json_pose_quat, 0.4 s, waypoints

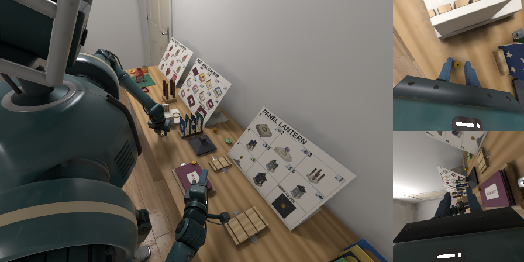R 360 -7 170, 56 81 -19, 3 -25 -97, 36. L 298 430 20, 15 29 -94, 86 -52 -2, 29. Base. Camera 164 -336 714, 31 69 -66, 93 -35 7
{"right": {"position": [0.360, -0.007, 0.170], "rotation": [0.590, -0.753, 0.166, -0.240], "gripper": 0.036}, "left": {"position": [0.298, 0.430, 0.020], "rotation": [0.090, -0.859, -0.484, -0.141], "gripper": 0.029}, "base": [0.000, 0.000, 0.000]}

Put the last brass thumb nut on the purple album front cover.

{"right": {"position": [0.360, -0.007, 0.169]}, "left": {"gripper": 0.009}}
